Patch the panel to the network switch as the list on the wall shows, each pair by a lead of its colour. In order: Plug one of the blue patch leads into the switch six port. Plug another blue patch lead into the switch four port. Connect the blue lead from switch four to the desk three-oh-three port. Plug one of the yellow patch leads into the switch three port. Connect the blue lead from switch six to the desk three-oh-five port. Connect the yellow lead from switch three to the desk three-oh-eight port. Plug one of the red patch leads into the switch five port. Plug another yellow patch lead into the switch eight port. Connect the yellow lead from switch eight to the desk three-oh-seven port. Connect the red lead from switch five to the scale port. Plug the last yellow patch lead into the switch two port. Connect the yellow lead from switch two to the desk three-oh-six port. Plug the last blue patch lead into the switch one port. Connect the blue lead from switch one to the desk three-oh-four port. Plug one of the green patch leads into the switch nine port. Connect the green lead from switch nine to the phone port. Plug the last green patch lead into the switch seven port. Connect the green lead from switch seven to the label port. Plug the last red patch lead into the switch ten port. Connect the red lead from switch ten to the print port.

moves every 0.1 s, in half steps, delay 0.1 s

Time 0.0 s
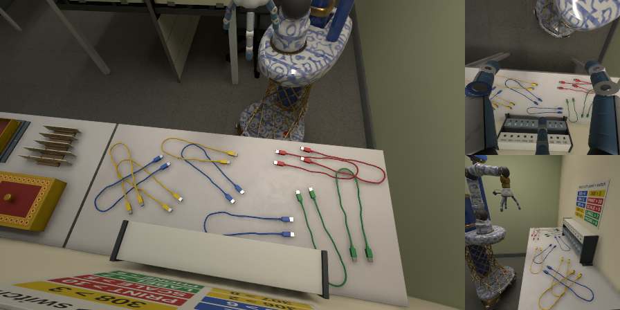C565 R507602393500600500583500444142t500418647i571541647m429541647e550537462

hold
B502503500
B507511500
B514522500
B521532500
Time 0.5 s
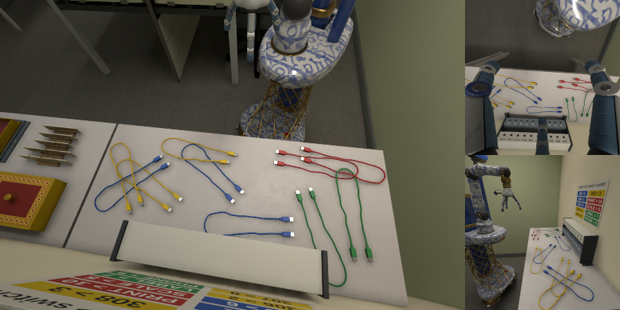C565 R509602390501600500583500444142t500418647i571541647m429541647e551537460

B527540500
B531546500
B533550500
B533552500
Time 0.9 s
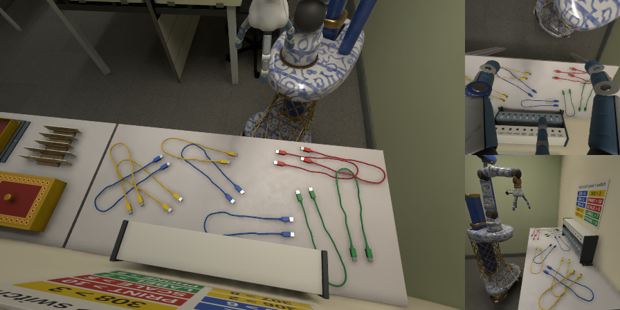C565 R517602369500600500583500444142t500418647i571541647m429541647e558537441

B532550500
B530546500
B527539500
B522532500
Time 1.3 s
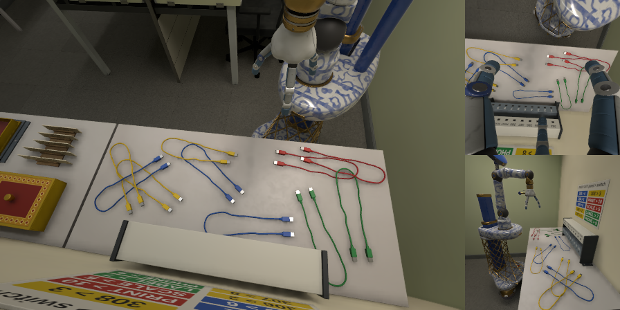C565 R527602345500600501583500444142t500418647i571541647m429541647e568537417

B515523500
B508512500
hold
hold
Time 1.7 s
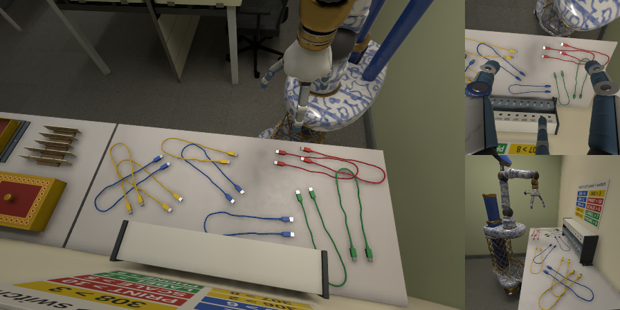C565 R531602335500600501583500444142t500418647i571541647m429541647e573537405

hold
hold
hold
hold
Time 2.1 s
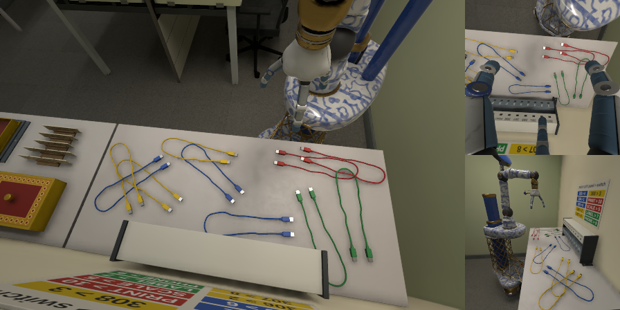C565 R531602335500600500583500444142t500418647i571541647m429541647e573537405

hold
R493508496497504503500t500503500i498499500m502499500
R486518495494510503500t500508500i493496500m507496500
R481522493492512503500t500512500i490494500m510494500
R479524491490514504500t500510500i491495500m509495500
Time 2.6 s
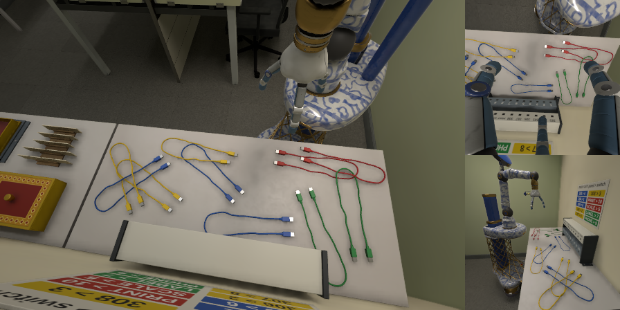C565 R529604335499600499581500441141t500422647i568539647m432539647e573537405

R473530488489518503500t500508500i491495500m509495500
R467538485486520503500t500506500i491495500m509495500
R466542484482522502500t500505500i491495500m509495500
R466542484482524499500t500506500i491495500m509495500
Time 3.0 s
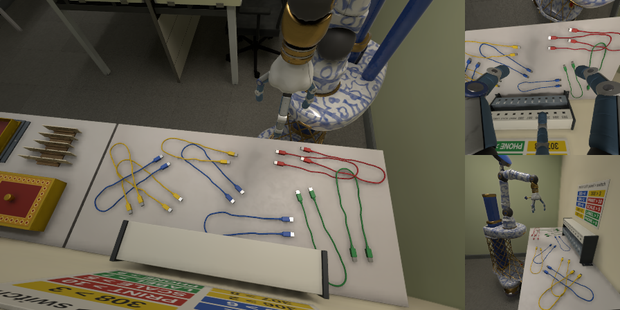C565 R523611332496599490572496431114t500434647i556532647m444532647e572537404

R463544484482524496500t500507500i491495500m509495500
R459546482480524495500t500507500i491494500m509494500
R459544482480524492500t500508500i491494500m510494500
R460546481480522489500t500508500i490494500m510494500
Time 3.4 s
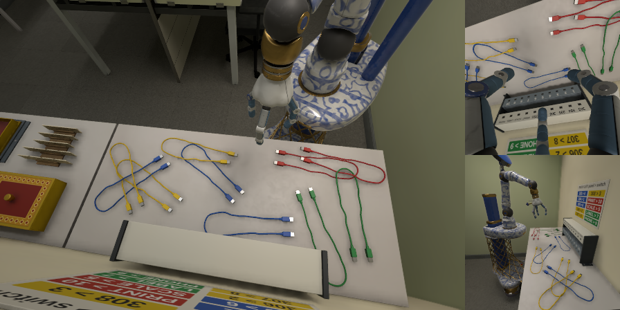C565 R515621328496597477558484420092t500442647i545526647m455526647e570537400

R460548481480522486500t500508500i490494500m510494500
R460546484481522485500t500508500i489494500m511494500
R460546484483520483500t500510500i489494500m511494500
R460546481484518482500t500512499i488494499m511494499
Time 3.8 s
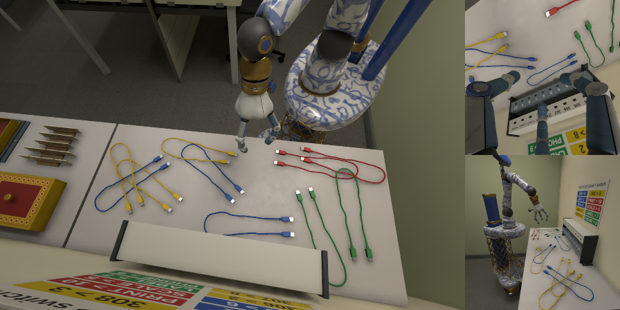C565 R506632323500593464541467415068t500452647i534519647m467519647e564539391

R460546481487518479500t500512499i488494499m512493499
R460548481488518478500t500513500i490494500m510494500
R459546482488516478500t500512500i496497500m504498500
R459546482490514476500t500511500i497498500m503498500
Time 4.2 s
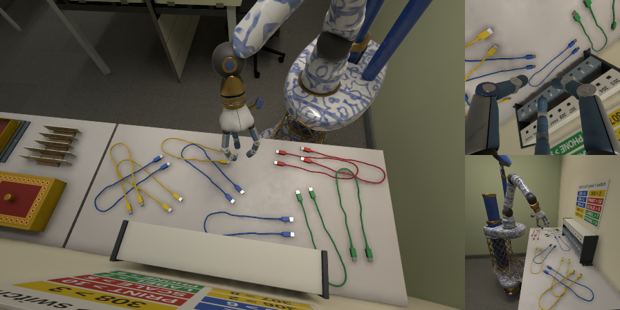C565 R497642319509588454522453414038t500467646i520512647m480512647e553544380

R460548481491514475500t500503499i495497498m506497498
R460548481492514473500t500512495i481489490m519489490
R461546482495512473500t500504500i499500500m500500501
R463546481495512473500t500502501i505503502m495503502
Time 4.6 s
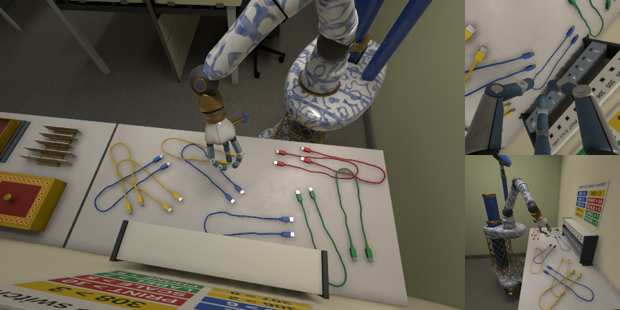C565 R488653314521582447502445416018t500477645i513507644m488507644e538554371

R464548482498512473500t500496502i506504503m494504503
R467548482501510473500t500500501i505503502m496503501
R473546482501510473500i502501501m498501501
R476544485502510474500
